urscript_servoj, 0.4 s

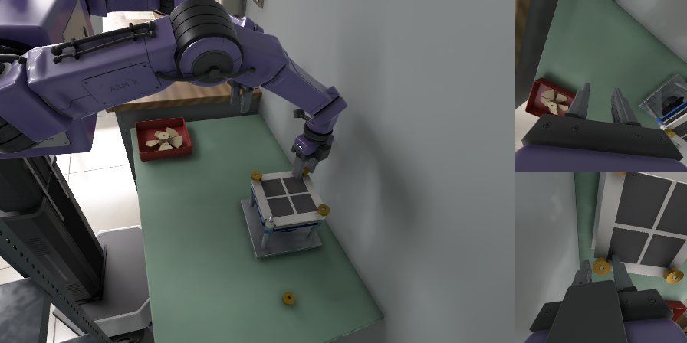R joints 114 2 17 62 -3 -65 105, 627 -175 148, 0 0 -100, -94 -33 0, 40. L joints 83 32 93 97 -60 -110 -54, 502 89 194, 0 0 -100, 44 -90 0, 40. Torso joints 815. Base. Camera 287 -655 696, 27 64 -71, 96 -27 13
servoj([1.9940, 0.0427, 0.2994, 1.0779, -0.0476, -1.1348, 1.8347]) # right
rq_move(147) # right
servoj([1.4565, 0.5654, 1.6299, 1.6859, -1.0443, -1.9237, -0.9448]) # left
rq_move(147) # left
set_torso([0.815])
set_base([0.000, 0.000, 0.0000])

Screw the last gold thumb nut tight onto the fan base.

servoj([2.0987, 0.1171, 0.3151, 1.1864, -0.0875, -1.1527, 1.6830]) # right
servoj([1.4574, 0.5649, 1.6293, 1.6877, -1.0440, -1.9241, -0.9422]) # left
set_base([0.000, 0.000, -0.0001])
